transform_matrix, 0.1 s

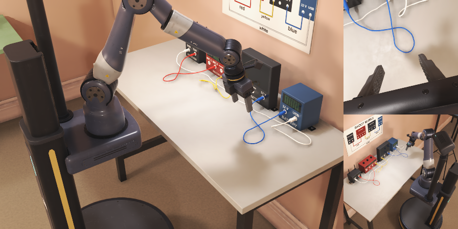R 481 -267 965, 27 -1 -96, 1 -100 1, 70. Base. Camera -346 -1253 1797, 40 72 -56, 86 -51 -5
matrix: 0.964 0.005 0.267 0.481 0.007 -1.000 -0.006 -0.267 0.267 0.008 -0.964 0.965; gripper: 0.070
base: 0.000 0.000 0.000

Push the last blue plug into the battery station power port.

matrix: 0.969 0.005 0.247 0.469 0.006 -1.000 -0.001 -0.267 0.247 0.002 -0.969 0.968
